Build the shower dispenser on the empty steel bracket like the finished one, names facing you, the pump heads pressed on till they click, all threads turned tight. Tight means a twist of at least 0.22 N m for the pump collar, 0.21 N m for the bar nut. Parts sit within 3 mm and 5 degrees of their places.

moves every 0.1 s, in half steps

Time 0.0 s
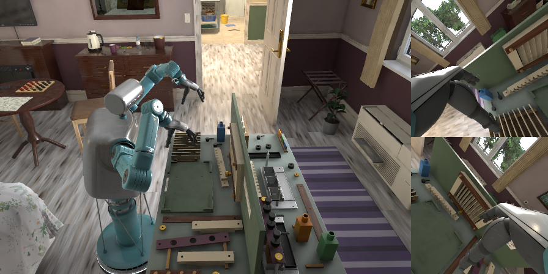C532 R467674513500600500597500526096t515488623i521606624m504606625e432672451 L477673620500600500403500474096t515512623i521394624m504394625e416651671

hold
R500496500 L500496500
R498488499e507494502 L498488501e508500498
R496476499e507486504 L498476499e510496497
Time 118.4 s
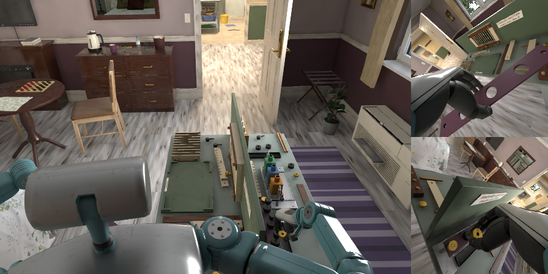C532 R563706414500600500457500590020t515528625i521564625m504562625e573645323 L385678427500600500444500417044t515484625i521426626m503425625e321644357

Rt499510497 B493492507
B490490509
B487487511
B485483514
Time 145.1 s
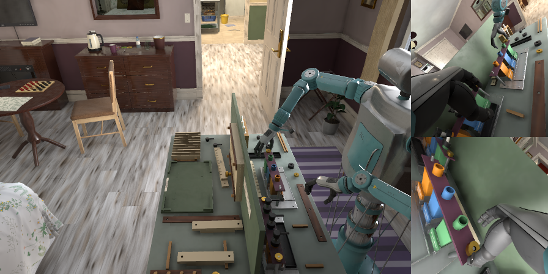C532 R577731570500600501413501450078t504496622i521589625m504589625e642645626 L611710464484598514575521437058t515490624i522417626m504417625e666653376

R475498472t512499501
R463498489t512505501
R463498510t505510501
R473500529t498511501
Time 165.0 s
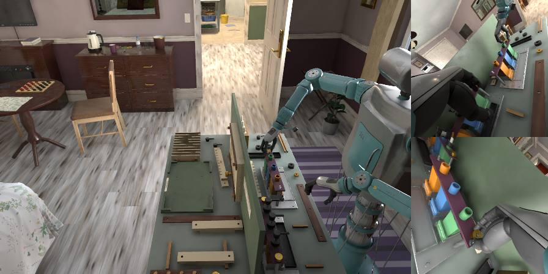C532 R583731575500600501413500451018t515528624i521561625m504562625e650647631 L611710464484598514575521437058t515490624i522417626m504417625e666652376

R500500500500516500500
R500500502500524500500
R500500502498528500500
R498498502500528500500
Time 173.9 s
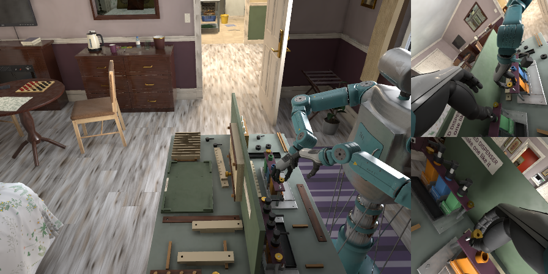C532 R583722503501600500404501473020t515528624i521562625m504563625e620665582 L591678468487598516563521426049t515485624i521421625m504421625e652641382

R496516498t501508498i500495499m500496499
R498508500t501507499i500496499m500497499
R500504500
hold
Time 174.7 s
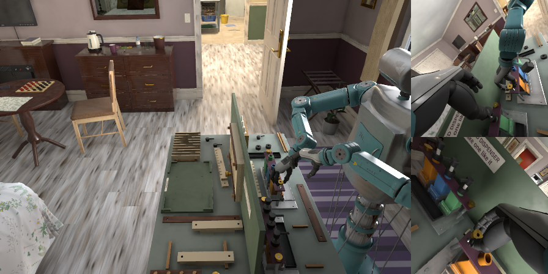C532 R583725502498600500404498474020t515527624i521562626m504563625e620667581 L591678468487598516563521426049t515485624i521421625m504421625e652641382

R512510503500500522500
R510510503500500526500
R508512501500500520500
R504510500499500510500
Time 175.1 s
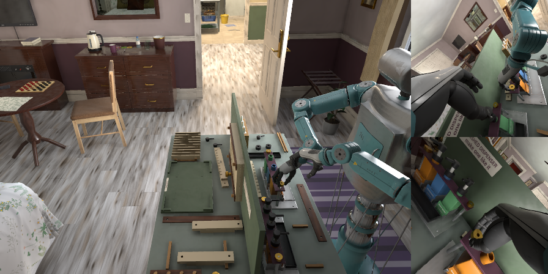C532 R584727503483599500405484474020t515527624i521562626m504563625e622671582 L591678468487598516563521426049t515485624i521421625m504421625e652641382

R500506500
R492502501
R490502501501500492500
R492502499500500480500e492482497
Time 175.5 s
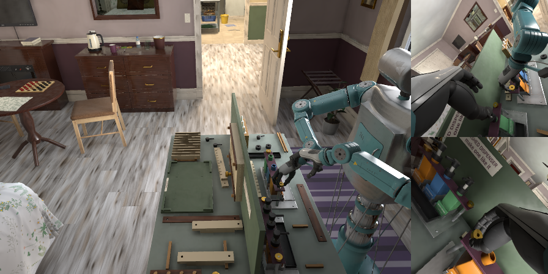C532 R584728503483599500405484474021t515527624i521562625m504563625e622671582 L591678468487598516564521426049t515485624i521421625m504421625e652641382

R492502501500500474500
R494502501500500476500t501509498 L498500500
R498502500501500484500t501510498i499495499m500496499
Rt501509498i499496499m500497499
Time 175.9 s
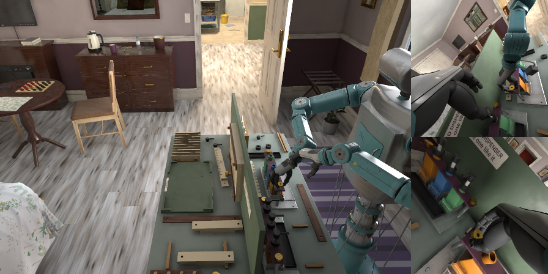C532 R583728503499600500404499474020t515527624i521562626m504563625e621668581 L591678468487598516563521426049t515485624i521421625m504421625e652641382

R500500498500498498500t501507499
hold
hold
R500504500
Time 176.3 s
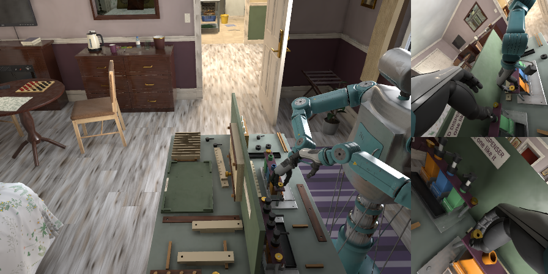C532 R583729503500600500404500473021t515527625i521562626m504563625e621668581 L591678468487598516563521426049t515485624i521421625m504421625e652641382

R500510500
R500510500
R500508500
hold
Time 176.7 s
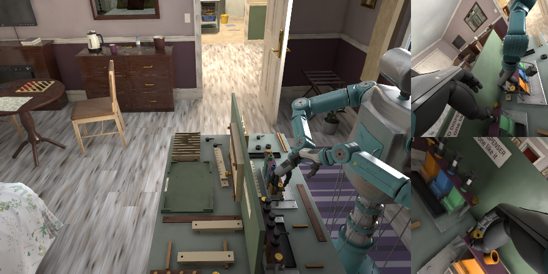C532 R583730503500600500404500473020t515527625i521562625m504562625e621669581 L591678468487598516563521426049t515485624i521421625m504421625e652641382

hold
Rt500507498i500497499
Rt500502500i500499500m500499500
Rt500499500i500501500m500501500 L500500500
Rt500499500i500502500m500502500
Rt500498500i500502500m500503500
Rt500498500i500503500m500503500
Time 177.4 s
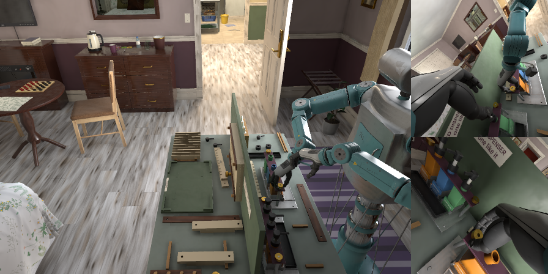C532 R583731503500600500404500473024t516525625i521564625m504564625e621669581 L591679468487598516564521426049t515485624i521421625m504421625e652641382

Rt500495500i500507500m500506500
Rt500490500i500512500m500511500
Rt500486500i500516500m500515500
Rt500484500i500518500m500518500
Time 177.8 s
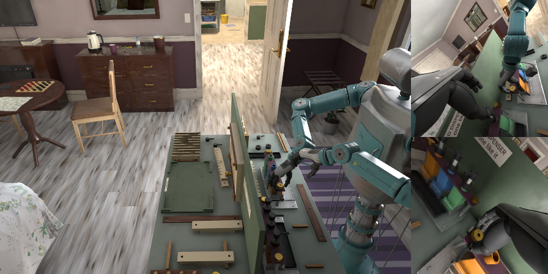C532 R583731503500600500404500473044t515516625i521575626m504575625e621669581 L591678468487598516563521426049t515485624i521421625m504421625e652641382

Rt500487500i500514500m500514500
Rt500493500
hold
hold
hold
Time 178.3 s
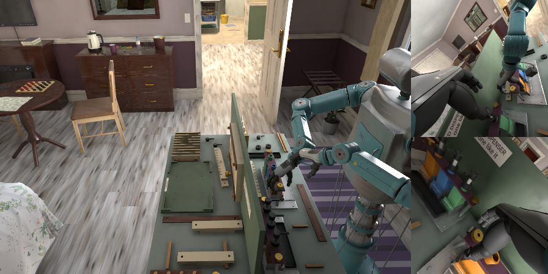C532 R583731503500600500404500473069t515504625i521589626m504589625e621669581 L591678468487598516564521426049t515485624i521421625m504421625e652641382

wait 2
R500500504500496500500
R499500506500492500500
R498500500500490500500
R497500492500488500500
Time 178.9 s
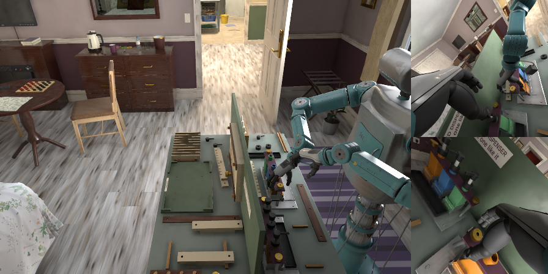C532 R583730503500600500405500468069t515504625i521589626m504589625e621669582 L591678468487598516563521426049t515485624i521421625m504421625e652641382

R497500488500488500500
R495500488500490500500
R495500490500490500500
R495500488500490500500
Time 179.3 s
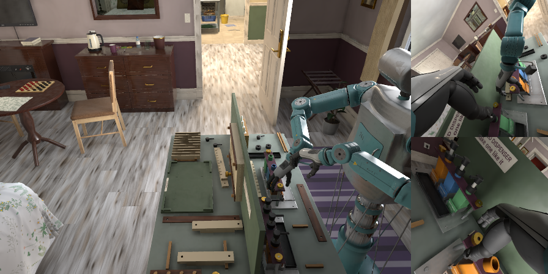C532 R582730501500600500408500462069t515504625i521589626m504589625e621668581 L591678468487598516564521426049t515485624i521421625m504421625e652641382

R497500486500490500500
R495500486500488500500
R489500489500488500500
R481500490500490500500
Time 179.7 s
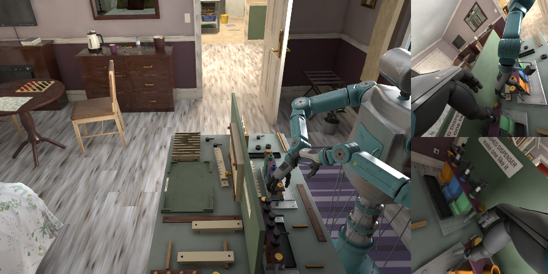C532 R581730498500600500412500453069t515504625i521589626m504589625e620667580 L591678468487598516564521426049t515485624i521421625m504421625e652641382

R470500485e492488481
R466500479498498500500
R463498487t499502500
R460498504t497506500
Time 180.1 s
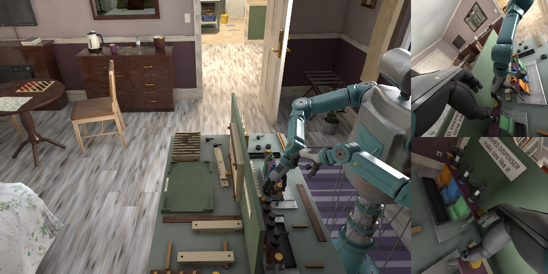C532 R575731495500600499413500451074t519500624i521589626m504589625e619666575 L591678468486598516564521426049t515485624i521421625m504421625e652641382

R468500523t495507500
R479500538t491507500
R496502545t488503499
R518504539t486496499
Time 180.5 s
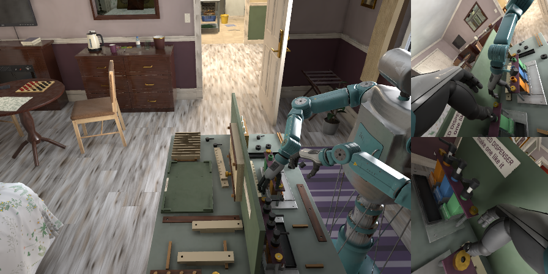C532 R570730499500600499413499451059t518515625i521589626m504589625e619665578 L591679468487598516564521426049t515485624i521421625m504421625e652641382

R534506519t490491499
R540504498t496488499
R530500479t500490500
R517500466t504493500e496498474
